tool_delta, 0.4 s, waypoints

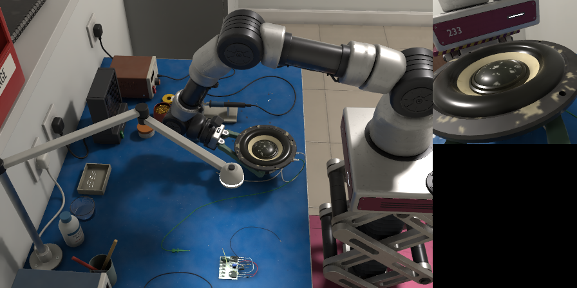R 102 1038 913, 90 30 -32, -33 0 -94, 87. Camera 1092, -2 73 68, 100 3 0

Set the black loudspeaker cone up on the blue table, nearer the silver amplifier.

R503606484453495516480
